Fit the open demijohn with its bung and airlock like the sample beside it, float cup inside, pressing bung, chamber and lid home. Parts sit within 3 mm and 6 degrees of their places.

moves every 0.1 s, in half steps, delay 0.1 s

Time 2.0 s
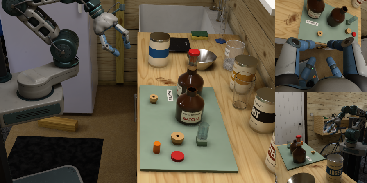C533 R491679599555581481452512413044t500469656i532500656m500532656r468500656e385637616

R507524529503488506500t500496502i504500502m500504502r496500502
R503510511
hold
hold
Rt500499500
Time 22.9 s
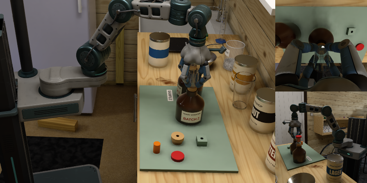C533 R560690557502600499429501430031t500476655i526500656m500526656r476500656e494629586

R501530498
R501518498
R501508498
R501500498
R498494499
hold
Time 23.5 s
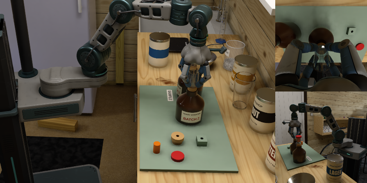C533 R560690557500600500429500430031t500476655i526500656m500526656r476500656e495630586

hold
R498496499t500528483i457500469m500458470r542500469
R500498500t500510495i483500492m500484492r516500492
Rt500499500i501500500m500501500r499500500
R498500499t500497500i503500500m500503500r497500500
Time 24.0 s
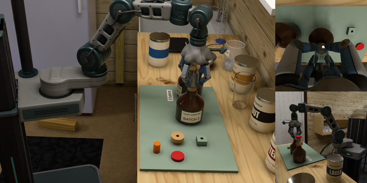C533 R560690557500600500429500430034t500474656i527500657m500527656r474500657e495630586

R498500499t500496500i505500500m500505500r496500500
R500494500
R500478500t500498500m500502500
R500462500i502500500m500501500r497500500
R500452500t500497501i502500500m500502500r496500500
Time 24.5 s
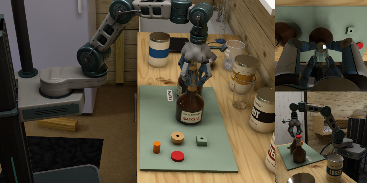C533 R560685556500600500429500430042t500470656i532500657m500531656r470500657e495630585

R498448499m500502501r496500501
R489450487497500494500t500497502i502500501m500502501
R477456472493500487500t500498501m500502501
R460472451490500481500r499500500
R450490437486500476500t500499500
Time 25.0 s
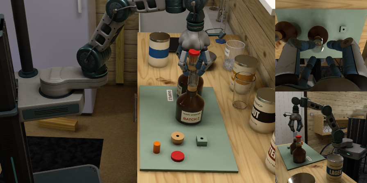C533 R556673550509599495429503430048t500466658i535500658m500534657r466500657e488626585

R442510430479502475500e426476553
R435526426475502475500e428480561
R434542428471502478500
R439552428468502478500
R443562433474502486500
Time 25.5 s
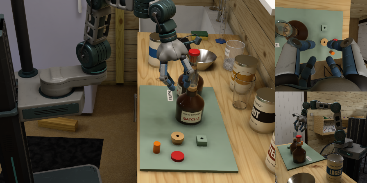C533 R540681530531591473429503430049t500465658i535500658m500534657r466500657e469620598

R446568439480502496500
R447576438488504505500
R451580439499504511500
R455580444506502514500
R460580449509502516500
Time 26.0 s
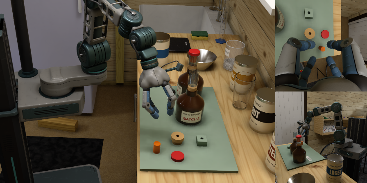C533 R527701514526591467428496431049t500465658i535500658m500534657r466500657e470621592

R473568462511502513500
R486550475507500508500
R494528486503500504500
hold
hold
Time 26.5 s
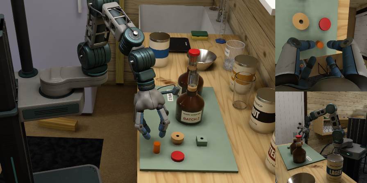C533 R522713508520594472428494431049t500465658i535500658m500534657r466500657e474623582

R501498503
hold
hold
R502504496505500503500
R504508493511500508500
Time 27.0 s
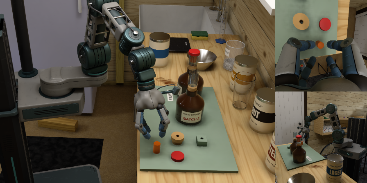C533 R523713508519594473428495431049t500465658i535500658m500534657r466500657e474623582

R509514487518500512500
R512518486523500517500
R512522486526500519500
R511524488527500517500
R507522492520500513500
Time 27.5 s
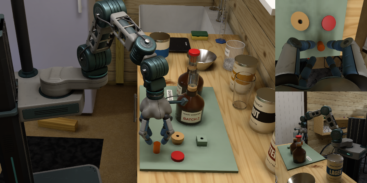C533 R525718505504600494428499431049t500465658i535500658m500534657r466500657e483630566

R503522495513500509500
R502522501507500504500
R502522501
R500514500
hold
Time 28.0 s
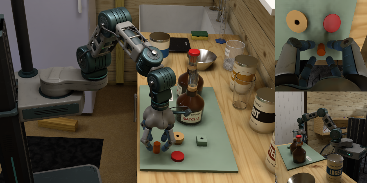C533 R525724505500600500428500431049t500465658i535500658m500534657r466500657e486633560

hold
hold
Rt500505500i494500500m500495500r504500500
hold
Rt500505500i494500500m500495500r504500500
Rt500505500i494500500m500495500r504500500
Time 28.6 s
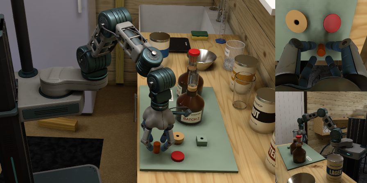C533 R525724505500600500428500431040t500470658i529500658m500530658r469500657e486633560

Rt500505500i494500500m500495500r504500500
Rt500505500i494500500m500495500r504500500
Rt500505500i494500500m500495500r504500500
Rt500505500i494500500m500495500r504500500
Rt500505500i494500500m500495500r504500500
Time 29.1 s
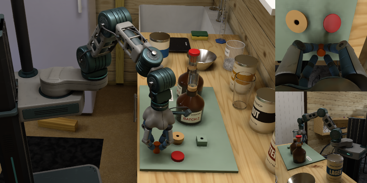C533 R525723505500600500428500431026t500478658i521500658m500523658r475500657e486633560

Rt500505500i494500500m500495500r504500500
Rt500503500i494500500m500497500r504500501
Rt500502499i497500499m500498499r501500500
Rt500505497i493500496m500493496r506500497
Rt500508496i488500493m500488494r511500494
R501490503498500499500m500488494
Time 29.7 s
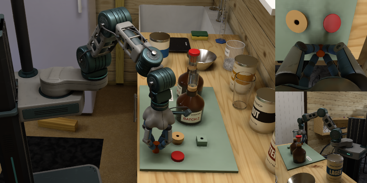C533 R525723505500600500428500431020t500481657i517500658m500520658r477500658e486633560

R501468503495500497500
R504440509489500492500m500489495
R507414520481500485500
R513400530474500481500
R518396539471500478500
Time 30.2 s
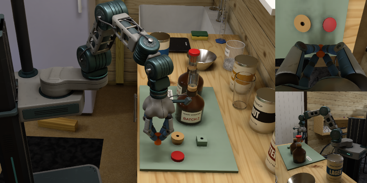C533 R527709508509599489428498431019t500481657i517500658m500520657r478500657e479625574

R522398544472500476500
R525402550472498476500
R531408556477498479500
R536412560485498481500
R540420565498498487500
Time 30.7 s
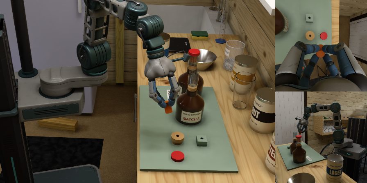C533 R535682520529589466428497430019t500481657i517500658m500520657r478500657e467620598

R543428571511498497500
R550440577518498505500
R554452581524498511500
R551468575523498512500
R540484556516498509500
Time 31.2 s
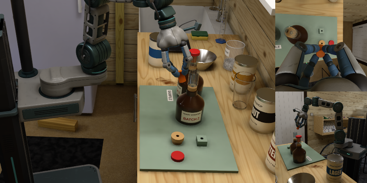C533 R547665541529593478429505430019t500481657i517500658m500520657r478500657e473621597

R527496535509498505500
R511498517
R503500504
hold
hold
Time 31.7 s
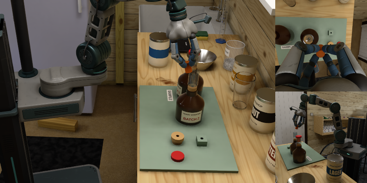C533 R551664548526595483429507429019t500481657i517500658m500520657r478500657e476621596

R509500505504500505500
R517502511509500509500
R526506519514500517500
R534506525517500523500
R539506528517498527500
